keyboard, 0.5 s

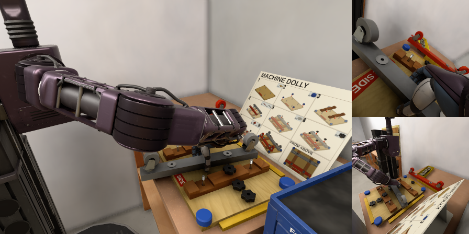R 54 404 539, -12 99 -3, -37 -2 93, 62, tips 12 2 104, 17 76 105, 4 76 105, -11 77 102, -23 78 91. Base. Camera 435, -3 41 91, 100 7 0

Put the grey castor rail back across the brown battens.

> x12 thumb 0 6 0 index 0 -7 0 middle 0 -5 0 ring 0 -4 0 little 0 -8 1
